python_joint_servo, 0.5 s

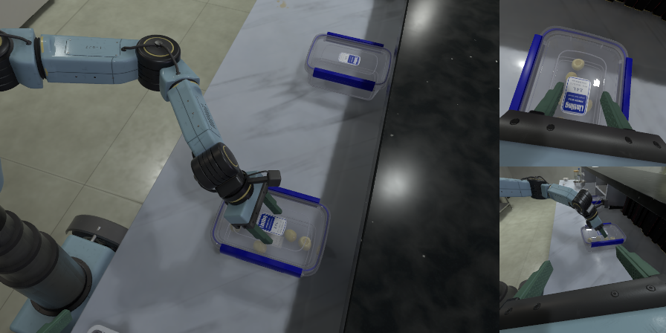R joints 44 28 -8 104 -83 90 -45, 464 -140 291, 13 91 -39, 98 -6 20, 110. L joints 77 35 -83 85 -129 67 56, 632 193 99, 58 0 -81, 1 -100 1, 64. Torso joints 239. Camera 692 -174 879, -16 53 -83, 95 32 2
right.servo_j([0.771, 0.496, -0.142, 1.820, -1.457, 1.575, -0.792])
right.gripper.move(0.110)
left.servo_j([1.349, 0.610, -1.444, 1.478, -2.251, 1.164, 0.983])
left.gripper.move(0.064)
torso.move(0.239)

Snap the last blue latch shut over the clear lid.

right.servo_j([0.769, 0.496, -0.143, 1.819, -1.458, 1.575, -0.794])
left.servo_j([1.356, 0.592, -1.474, 1.518, -2.261, 1.182, 1.046])
